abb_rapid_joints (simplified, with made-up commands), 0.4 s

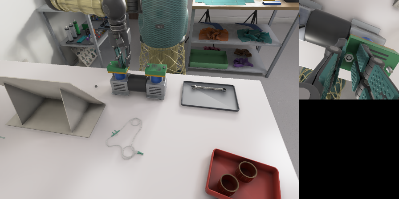R joints 110 38 83 99 106 93 -120, 748 -114 179, 0 0 -100, -1 -100 0, 20. Torso joints 434. Base. Camera 1403 111 603, -69 -13 -71, -13 99 -5
MoveAbsJ [109.9,37.9,83.1,98.6,106.1,92.7,-119.5], v10, fine, tool0;
g_MoveTo 19.6;
Set_torso [433.7];
Set_base [0.0,0.0,0.0];

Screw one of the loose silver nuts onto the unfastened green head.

g_MoveTo 0.0;
